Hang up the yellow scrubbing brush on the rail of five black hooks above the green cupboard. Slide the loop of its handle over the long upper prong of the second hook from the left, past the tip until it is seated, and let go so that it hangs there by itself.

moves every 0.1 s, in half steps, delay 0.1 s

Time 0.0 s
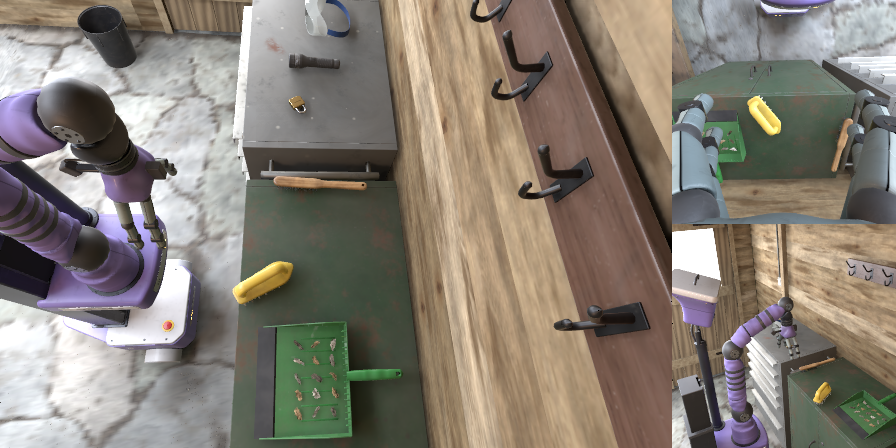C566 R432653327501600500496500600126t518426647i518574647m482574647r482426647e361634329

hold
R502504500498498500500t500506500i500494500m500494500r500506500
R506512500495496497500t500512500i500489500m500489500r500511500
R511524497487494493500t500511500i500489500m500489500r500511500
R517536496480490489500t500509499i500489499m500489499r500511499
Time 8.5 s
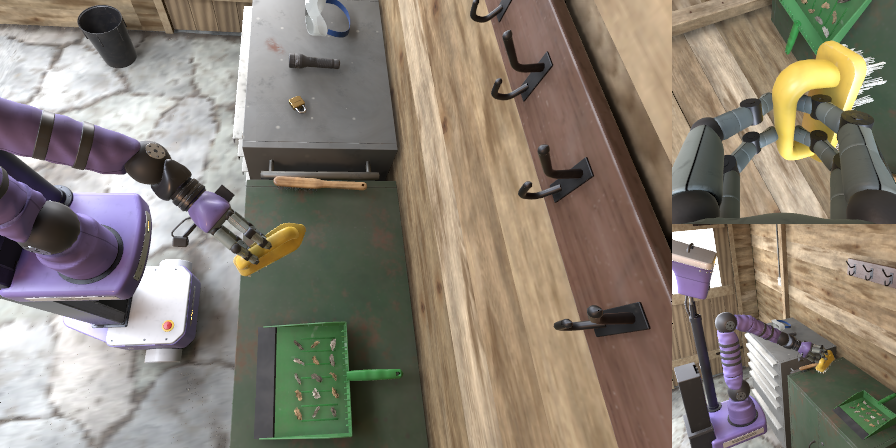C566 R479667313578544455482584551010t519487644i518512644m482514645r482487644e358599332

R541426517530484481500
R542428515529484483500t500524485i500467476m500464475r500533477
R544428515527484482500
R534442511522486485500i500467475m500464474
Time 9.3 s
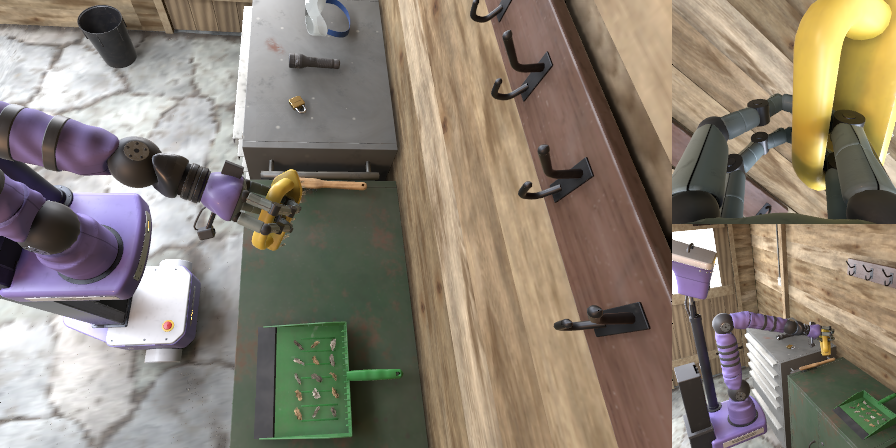C566 R494643319592536484486567573000t518494642i518503642m482506643r482497641e356599331

Rt500515492i500477486m500475484r500523486
R500500500t500509495i500485492m500483490r500514492
Rt500502498i500495497m500492496r500505497
Rt500496501i500504501m500502500r500496501
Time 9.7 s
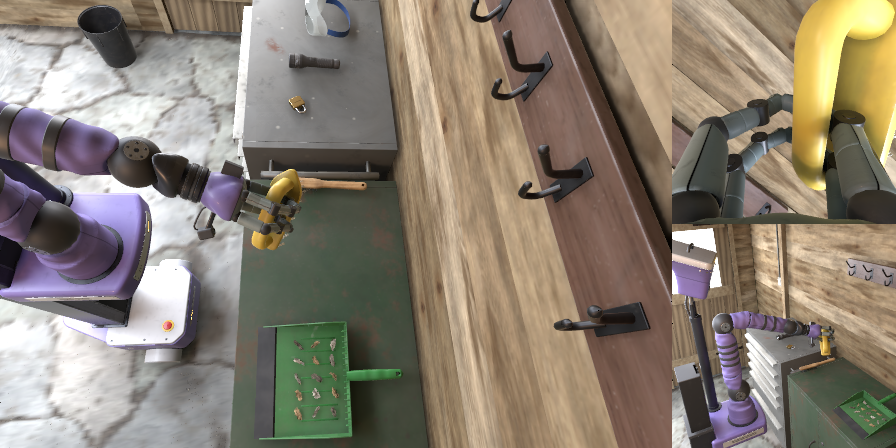C566 R494643319592536484486568572000t518494643i518504642m482506643r482496642e356599331

Rt500493502i500508503m500506502r500492503
hold
Rt500505498i500493497m500492496r500507497
Rt500521489i500472483m500472483r500528483
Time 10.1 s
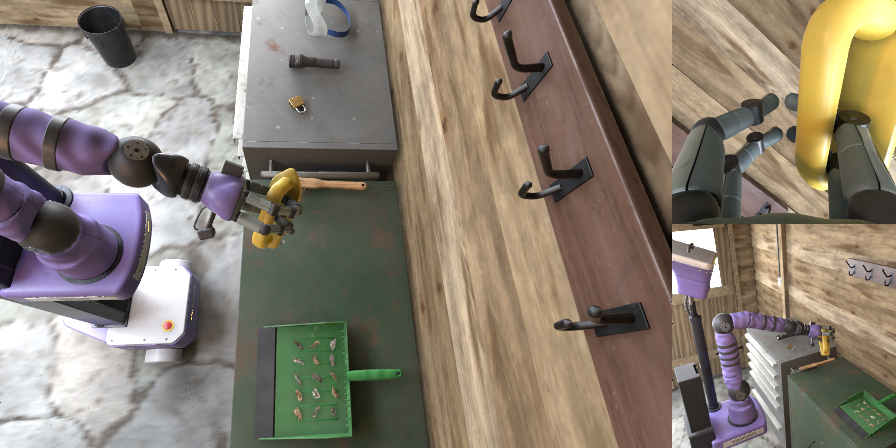C566 R494643319592536484486568572007t518487644i518510644m482511644r482490644e356599331

Rt500531481i500460469m500460469r500540469
Rt500524484i500467474m500466473r500534473
Rt500517489i500475483m500474482r500526482
Rt500510493i500483490m500482489r500517489
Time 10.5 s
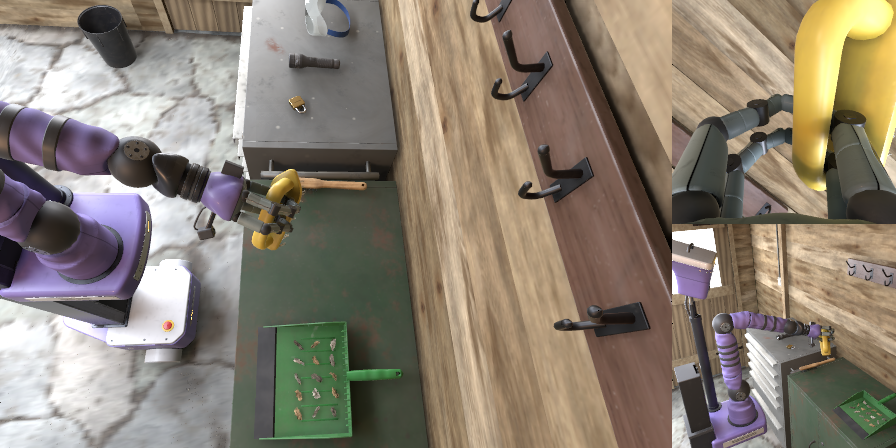C566 R494643319592536484486568572000t518494642i518503641m482505641r482496641e356599331

Rt500504497i500492496m500491495r500509495
Rt500497501i500501501m500501500r500499500
Rt500492503i500510504m500509503r500491503
Rt500492503i500510504r500491503
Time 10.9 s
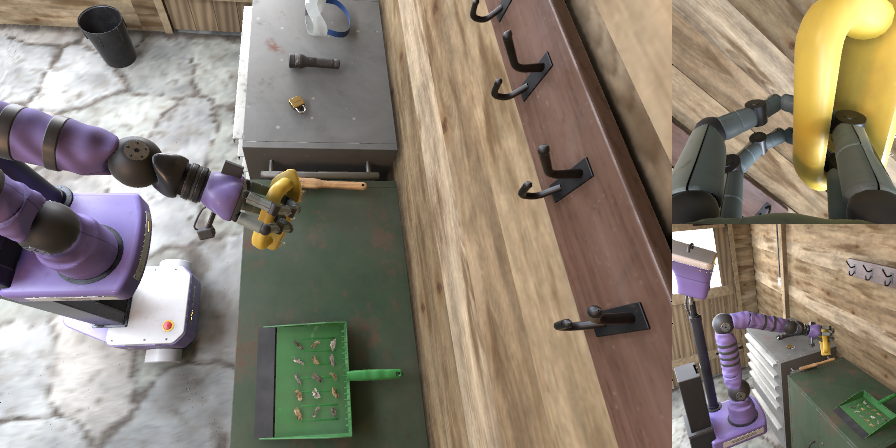C566 R494643319592536484486568572000t518492642i518504642m482506642r482494642e356599331

Rt500497501i500505502m500503502r500496502
Rt500515493i500481489m500480490r500519490
Rt500528484i500463474m500463475r500537475
Rt500529482i500462470m500462471r500538471
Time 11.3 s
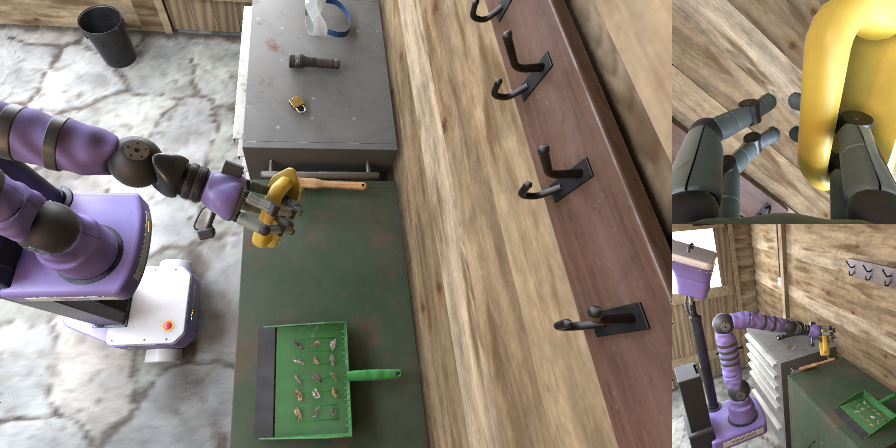C566 R494643319592536484486568572004t518489643i518509643m482509643r482491643e356599331

Rt500520487i500472480m500470479r500529479
Rt500513492i500480488m500478487r500521487
Rt500507496i500488494m500486493r500512494
Rt500500499i500497499m500495498r500503498
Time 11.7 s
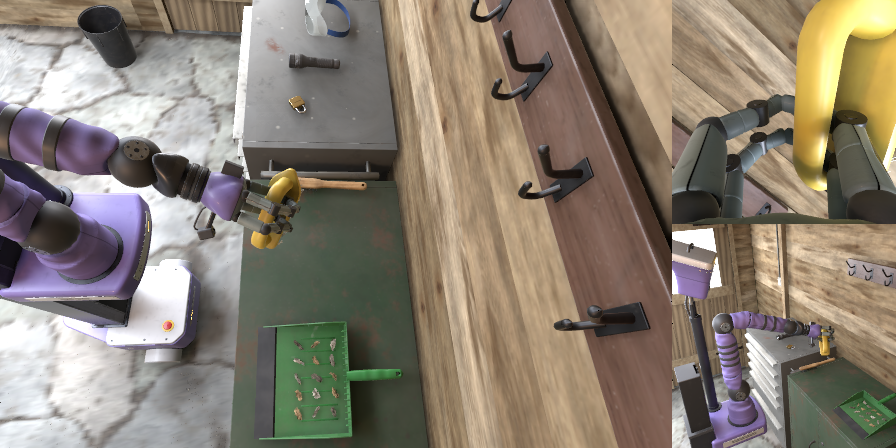C566 R494643319592536484486568572000t518494641i518504640m482505641r482496640e356599331

Rt500494502i500506503m500505502r500494502
Rt500491503i500510505m500509504r500491504
Rt500494502i500507503m500506502r500494502
Rt500512494i500484491m500484491r500516491
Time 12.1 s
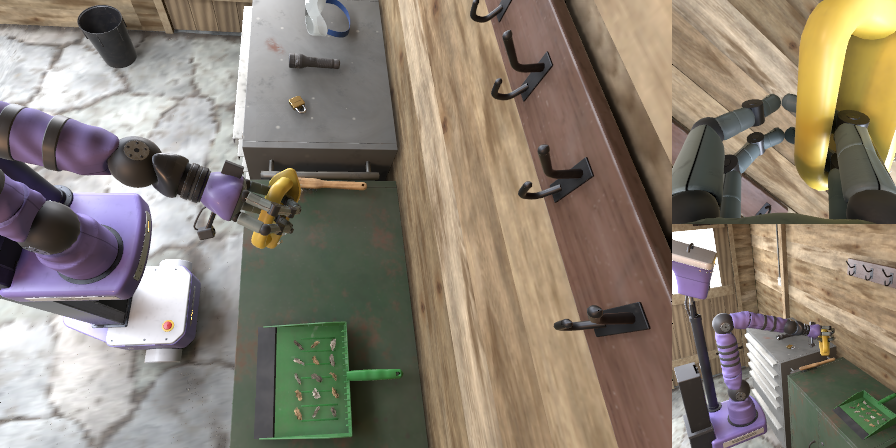C566 R494643319592536484486568572004t518488643i518508643m482509643r482491642e356599331

Rt500527485i500465475m500464475r500535476
Rt500529482i500462470m500462471r500538472
Rt500520488i500473480m500471480r500528481
Rt500513492i500481488m500479487r500520488
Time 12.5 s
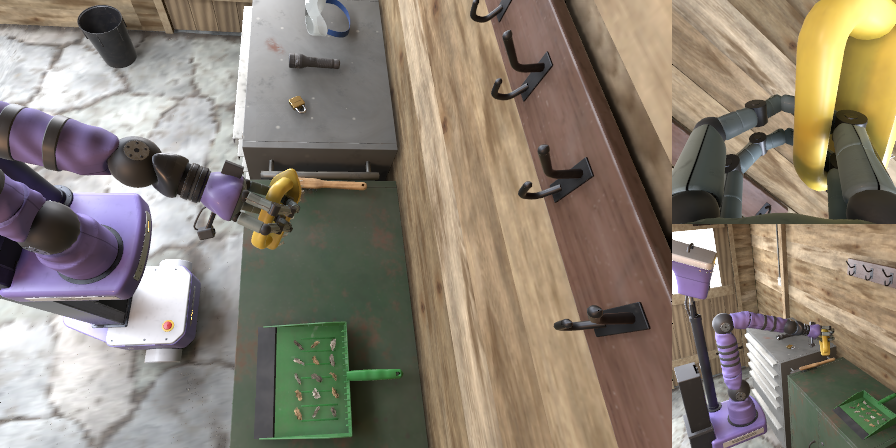C566 R494643319592536484486568572000t518494641i518503640m482505640r482496640e356599331

Rt500506496i500489494m500487493r500511494
Rt500499500i500498500m500496499r500503500
Rt500493503i500507504m500506503r500493504
Rt500491503i500511505m500509504r500490504
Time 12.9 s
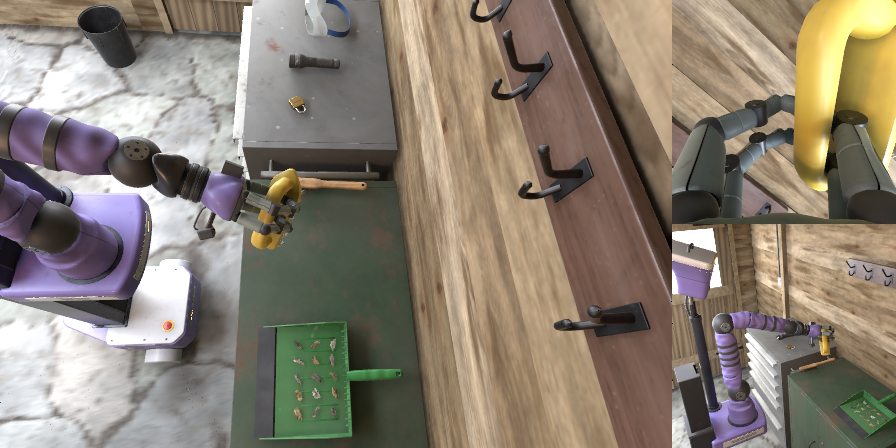C566 R494643319592536484486568572000t518492641i518504641m482506641r482495640e356599331

Rt500494502i500508503m500506502r500493502
Rt500512494i500484491m500483491r500516491
Rt500527485i500464475m500464476r500535476
Rt500529482i500461470m500462471r500538471
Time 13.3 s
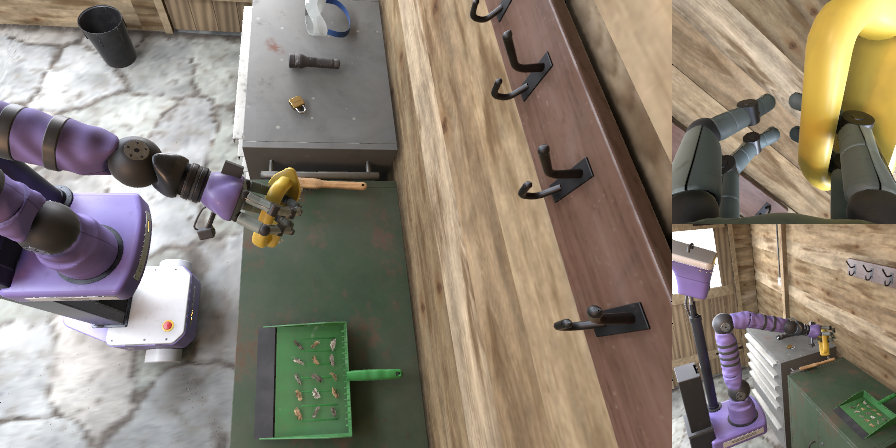C566 R494643319592536484486568572011t518485644i518513645m482513644r482488644e356599331

Rt500519489i500474481m500472480r500527481
Rt500512493i500482489m500480488r500519489
Rt501506497i500490495m500488494r500511495
Rt500499500i500499500m500497499r500502500
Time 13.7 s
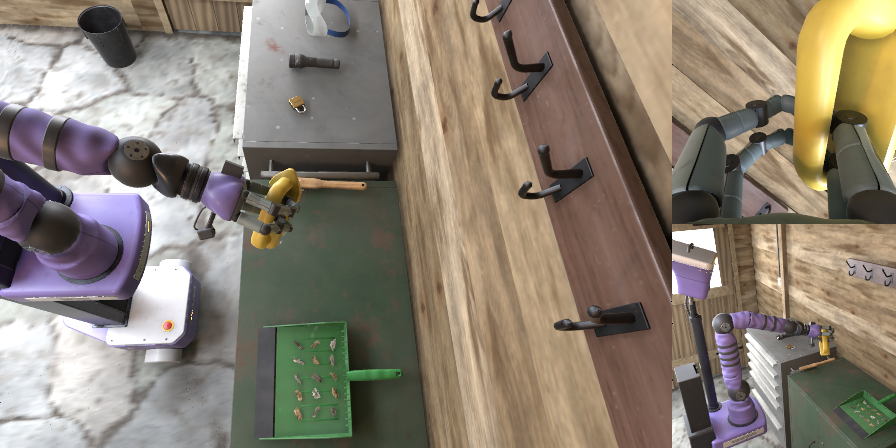C566 R494643319592536484486568572000t518494641i518503640m482505640r482496640e356599331

Rt500492503i500508504m500507503r500493503
Rt500491503i500511505m500510504r500490504
Rm500508503
Rt500511495i500485492m500485492r500514492
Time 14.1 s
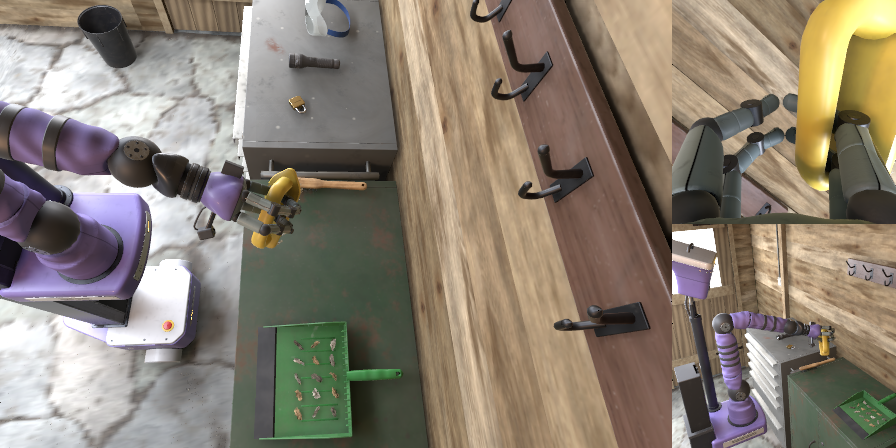C566 R494643319592536484486568572007t518487643i518510644m482511643r482490643e356599331

Rt500526486i500465476m500465477r500534477
Rt500530481i500460469m500460470r500540470
Rt500520488i500472480m500471479r500529480
Rt500513493i500480488m500479487r500520488
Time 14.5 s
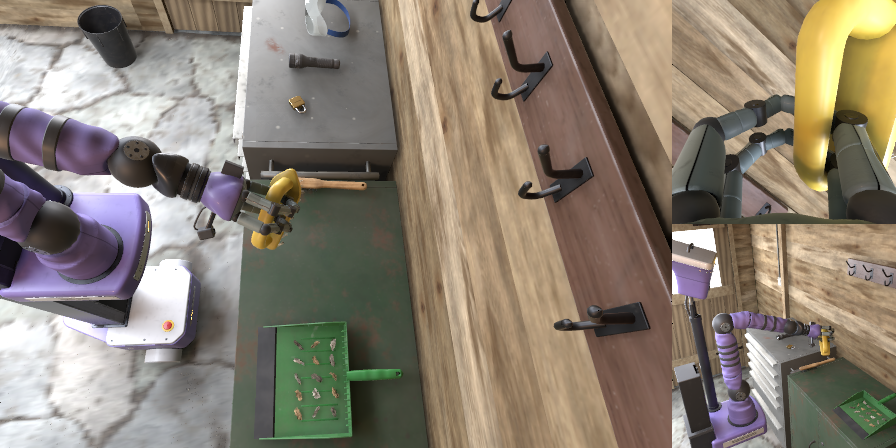C566 R494643319592536484486568572000t518494640i518503640m482505640r482496639e356599331

Rt500507496i500489494m500487493r500512494
Rt501500500i500497499m500496499r500503499
Rt500494503i500507504m500505503r500494503
Rt500491504i500511506m500510505r500489505
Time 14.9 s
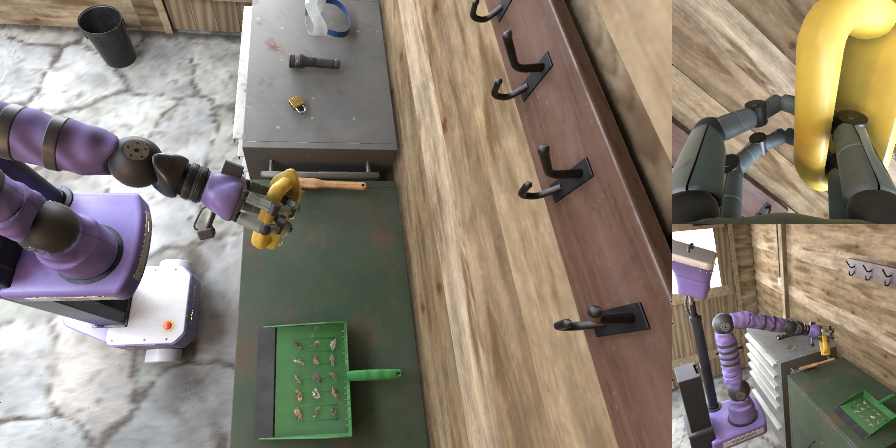C566 R494643319592536484486568572000t518493641i518504640m482506640r482495640e356599331

Rm500509504
Rt500510495i500486492m500486492r500514493
Rt500526485i500465475m500465476r500535477
Rt500530481i500460468m500459469r500540470
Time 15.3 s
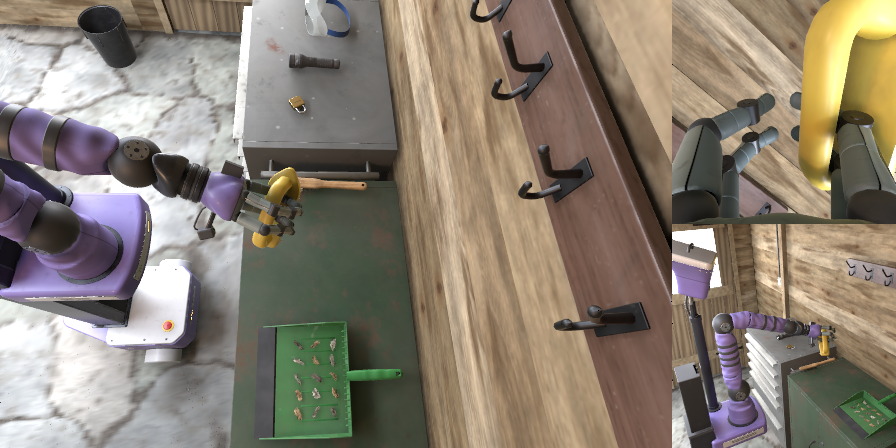C566 R494643319592536484486568572008t518487644i518511645m482512644r482489644e356599331

Rt500520487i500472479m500471479r500529479
Rt500513492i500480488m500479487r500520487
Rt500507496i500489494m500487493r500512493
Rt500500499i500497500m500496499r500503499
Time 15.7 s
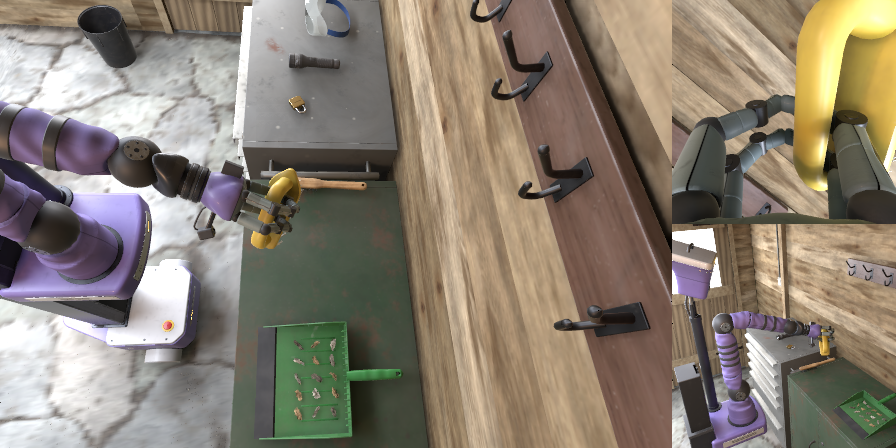C566 R494643319592536484486568572000t518494641i518503640m482505640r482496640e356599331

Rt500493503i500507504m500506503r500494503
Rt500491504i500511506m500510505r500490505
Ri500510504r500491504
Rt500508497i500490495m500489495r500510495
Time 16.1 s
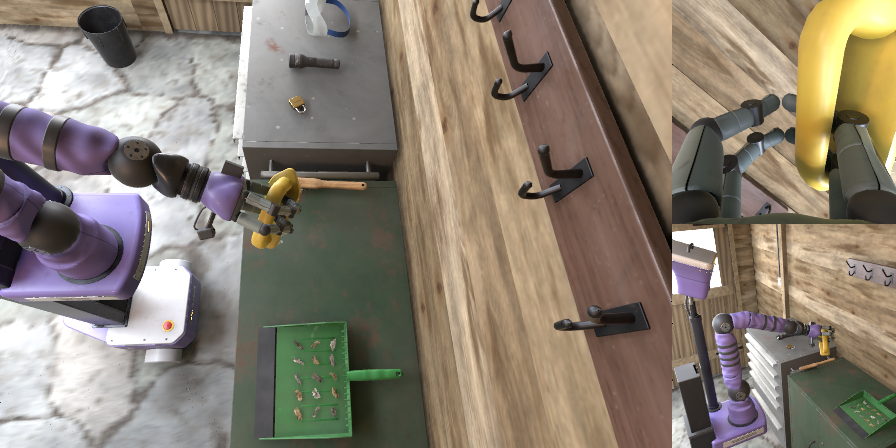C566 R494643319592536484486568572005t518487643i518509644m482510643r482491643e356599331

Rt500524487i500468478m500468479r500532479
Rt500531481i500459468m500459469r500541469
Rt500522485i500469476m500468476r500531476
Rt500516490i500478485m500476484r500523484
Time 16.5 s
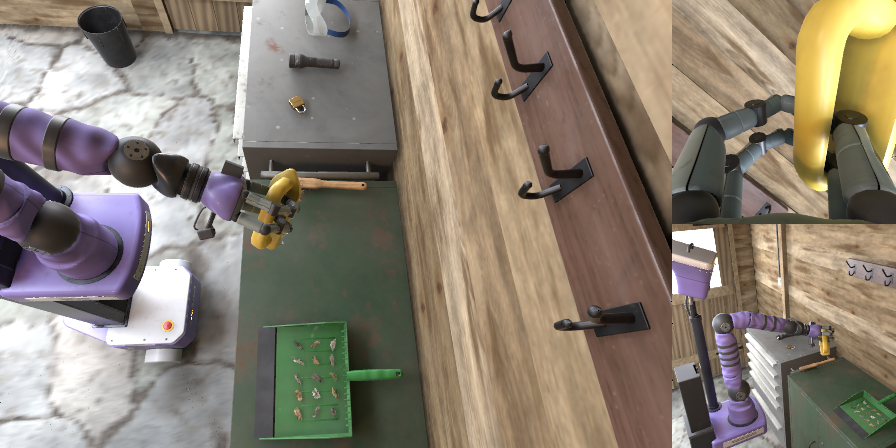C566 R494643319592536484486568572000t518494641i518503640m482505640r482496640e356599331

Rt500509495i500485492m500484491r500515492
Rt500502499i500494498m500493497r500507497
Rt500496501i500503502m500502501r500498501
Rt500490503i500512505m500510504r500489504
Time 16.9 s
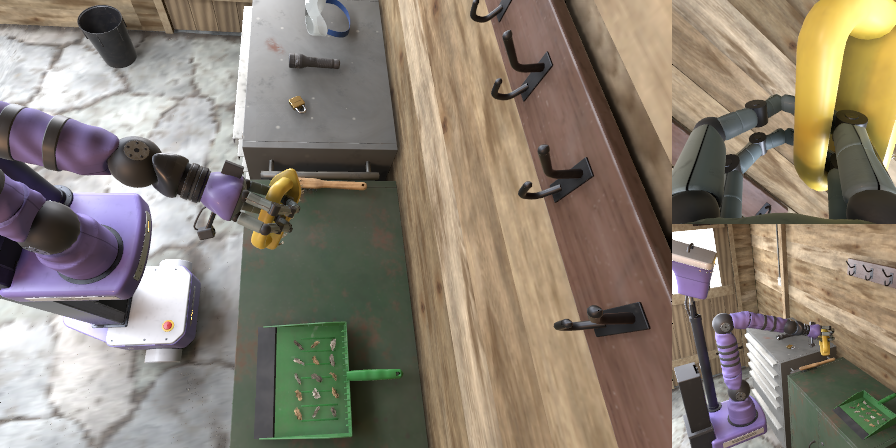C566 R494643319592536484486568572000t518493641i518504641m482506640r482495640e356599331

Rr500489504
Rt500503499i500496498m500495498r500504498
Rt500521490i500472483m500472484r500527484
Rt500532481i500458468m500459469r500541469
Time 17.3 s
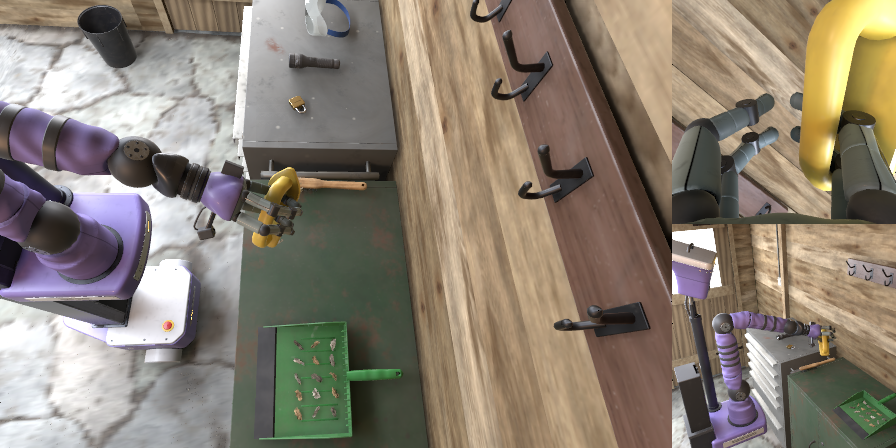C566 R494643319592536484486568572012t518485643i518513645m482513644r482487643e356599331

Rt500523486i500469476m500468476r500532477
Rt500516491i500477485m500476484r500523485
Rt500509495i500485492m500484491r500515492
Rt500502498i500494497m500493497r500507497
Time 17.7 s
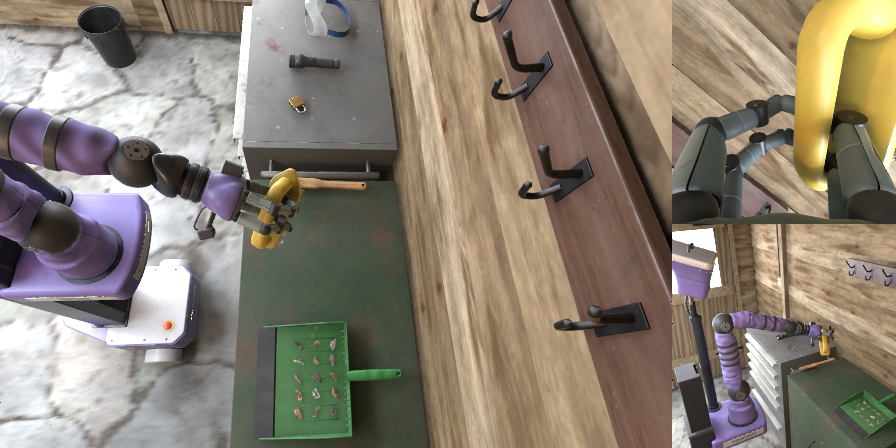C566 R494643319592536484486568572000t518494641i518503640m482505640r482496639e356599331

Rt500496502i500503502m500502502r500498502
Rt500490504i500511505m500510505r500489505
Ri500511505
Rt500503498i500495498m500495497r500505498
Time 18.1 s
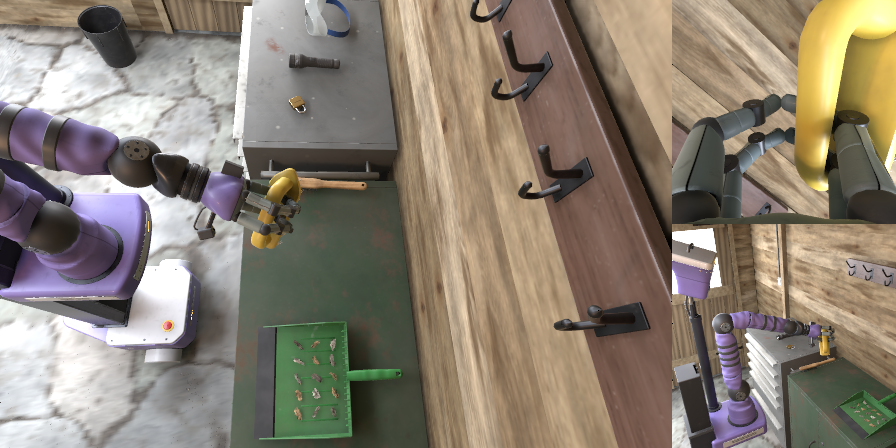C566 R494643319592536484486568572002t518489643i518507642m482509642r482492642e356599331

Rt500521489i500472483m500472483r500528484
Rt500532480i500459468m500459468r500541469
Rt500523485i500469475m500468475r500532475
Rt500516491i500477485m500476484r500524484
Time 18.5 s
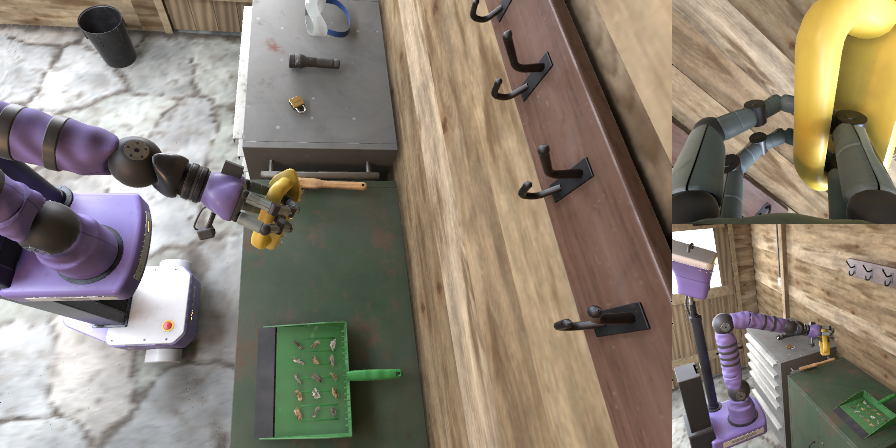C566 R494643319592536484486568572000t518493641i518503640m482506640r482495640e356599331

Rt500509495i500485492m500484492r500515491
Rt500503498i500494497m500493497r500507496
Rt500496502i500503502m500502502r500497502
Rt500490504i500512506m500511505r500489505
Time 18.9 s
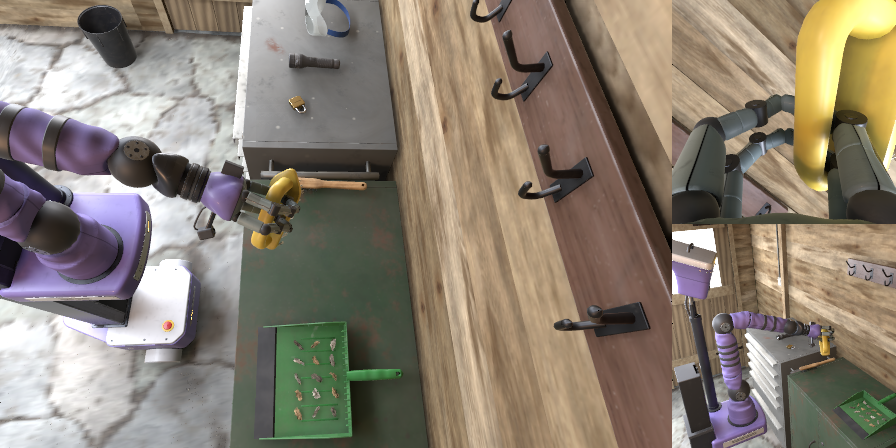C566 R494643319592536484486568572000t518493641i518504641m482506640r482495640e356599331

Ri500511505m500510504
Rt500503499i500495498m500495498r500505498
Rt500521489i500471482m500471483r500528483
Rt500532480i500458467m500458468r500541468
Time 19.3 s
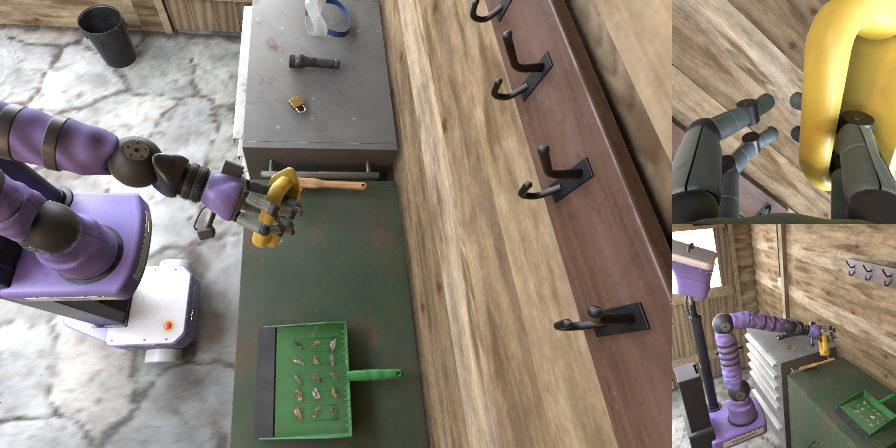C566 R494643319592536484486568572011t518485644i518513645m482513644r482487644e356599331

Rt500523485i500469475m500468475r500532475
Rt500516490i500478485m500476484r500524484
Rt500509494i500486491m500484491r500515491
Rt500503498i500494497m500493497r500507497
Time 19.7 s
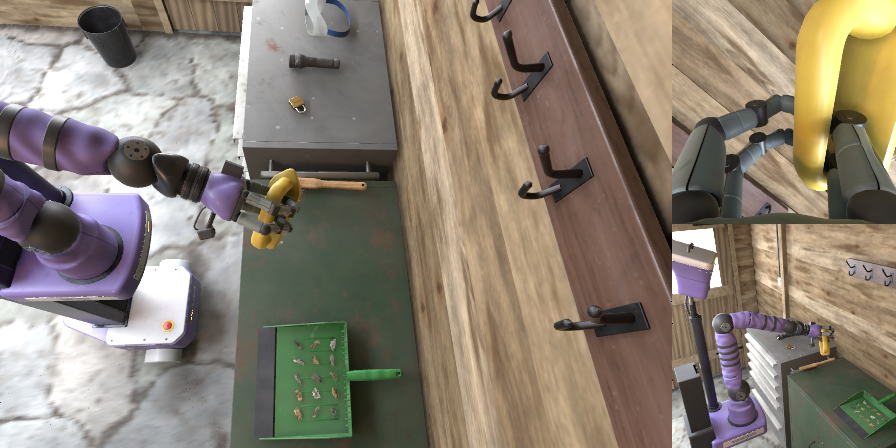C566 R494643319592536484486568572000t518493641i518503640m482505640r482496640e356599331

Rt500496501i500503502m500502501r500498501
Rt500491504i500512506m500511505r500489505
Rm500510504
Rt500499501i500501501m500500501r500499501
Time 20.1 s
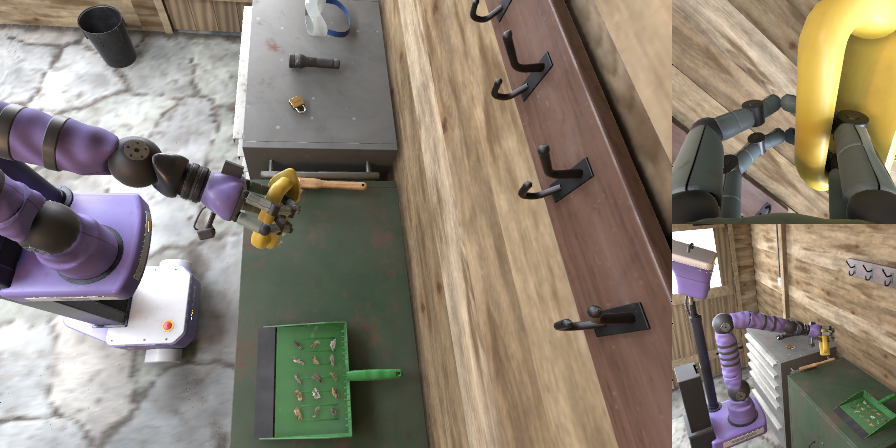C566 R494643319592536484486568572002t518489642i518507642m482509642r482492642e356599331

Rt500517492i500476486m500476487r500523487
Rt500530483i500460471m500460472r500540472
Rt500527483i500464472m500464472r500536473
Rt500519489i500474482m500473481r500527482
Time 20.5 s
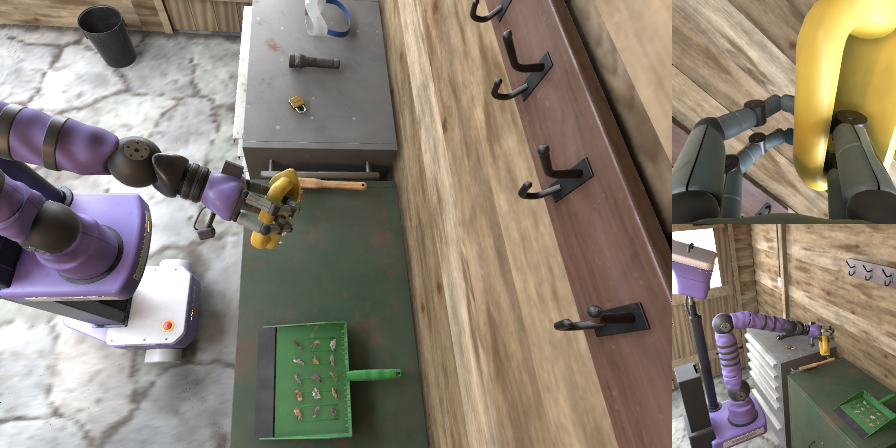C566 R494643319592536484486568572000t518493641i518503640m482505640r482495640e356599331

Rt500512493i500482489m500480488r500518489
Rt500505497i500491496m500489495r500510496
Rt500499500i500499500m500498500r500501500
Rt500492503i500509505m500508504r500492504
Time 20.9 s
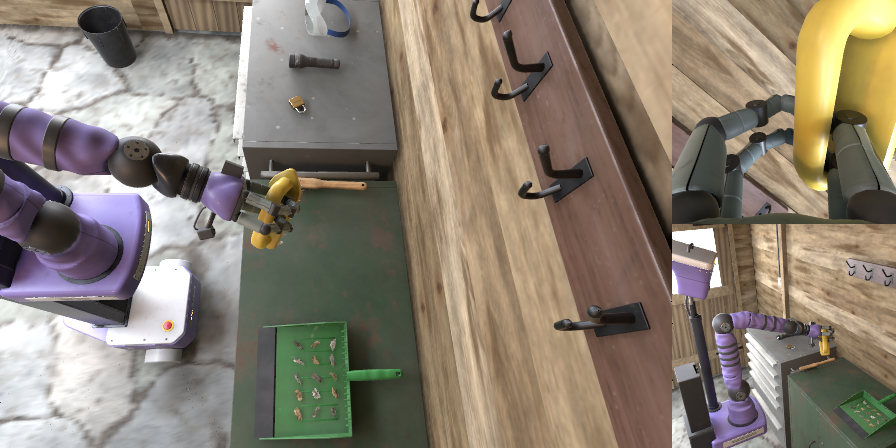C566 R494643319592536484486568572000t518493641i518503641m482506641r482495640e356599331

Rt500492503i500511505m500509504r500490504
Rt500498501i500503501m500502500r500498501
Rt500515492i500479487m500479487r500520488
Rt500528482i500462471m500462472r500538472
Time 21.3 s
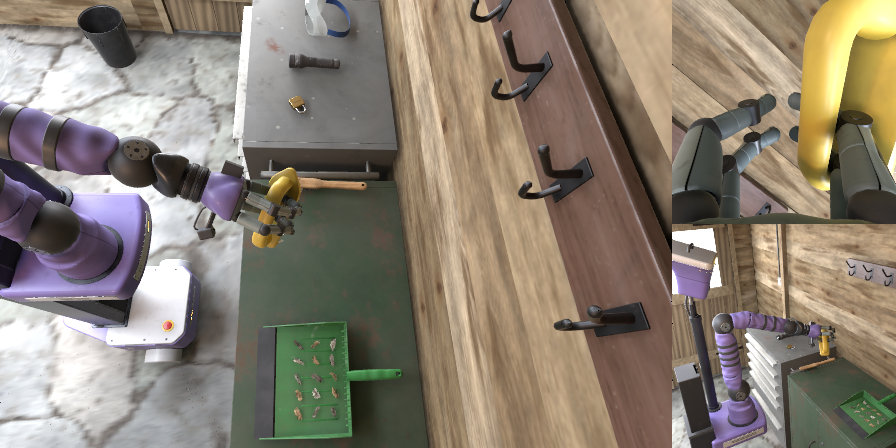C566 R494643319592536484486568572010t518486644i518512645m482513644r482488644e356599331

Rt500527483i500465472m500465473r500535473
Rt500519489i500474482m500473482r500527482
Rt501512494i500482490m500481489r500519489
Rt501506497i500490496m500489495r500510495
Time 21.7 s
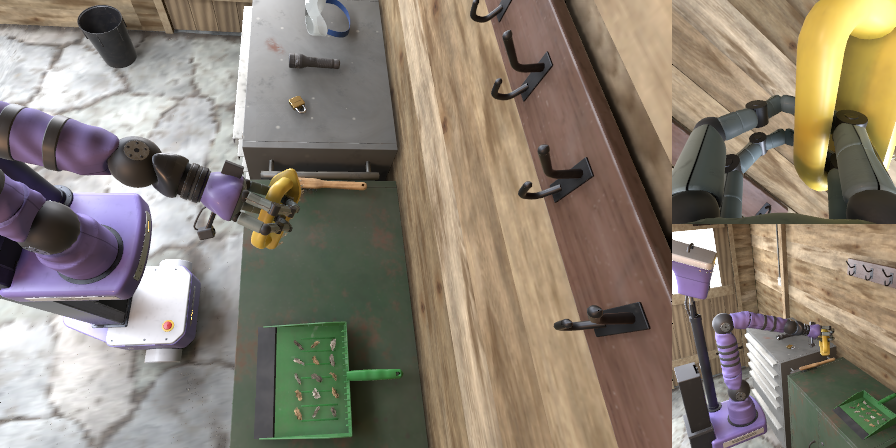C566 R494643319592536484486568572000t518494641i518503639m482505639r482496640e356599331

Rt500499500i500499500m500498500r500501500
Rt500492503i500508504m500508504r500492504
Rt500491503i500511505m500510504r500490504
Rt500496502i500506503m500505502r500495502
